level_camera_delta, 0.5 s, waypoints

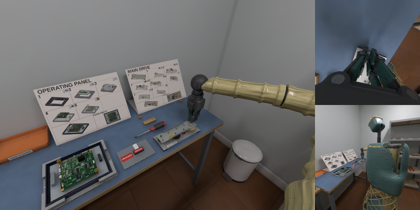R 209 552 638, 0 100 0, 61 0 -79, 8. Base. Head -20 35. Camera 606, 0 58 81, 100 0 0

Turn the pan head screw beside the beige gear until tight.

R499500501500496500510 B500500500
